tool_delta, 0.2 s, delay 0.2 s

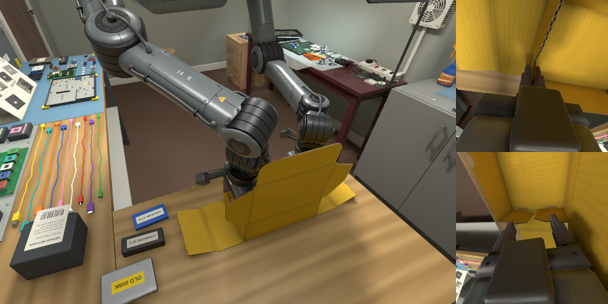R 18 499 402, -9 98 20, 40 22 -89, 73. L 212 553 524, -4 100 8, -92 0 -39, 7. Base. Camera 1437, 0 64 77, 100 0 0

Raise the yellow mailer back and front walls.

R498496508503500500501 L502501508500494499497 B500500500
